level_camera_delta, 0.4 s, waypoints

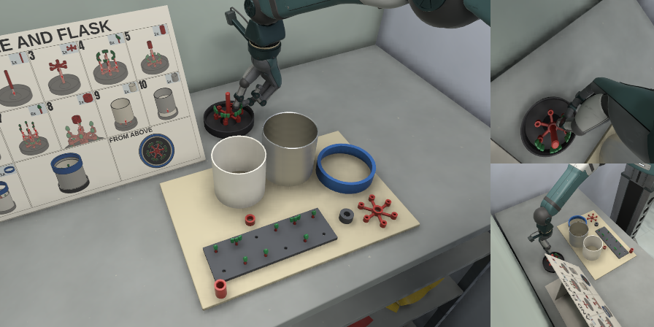R -2 538 702, -53 80 -28, 71 60 37, 0, tips 21 25 125, 20 40 114, 6 40 63. Base. Camera 573, 0 72 70, 100 1 0

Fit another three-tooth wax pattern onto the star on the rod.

R502500493501521501499t500502500i500500500m500500500 B500500500
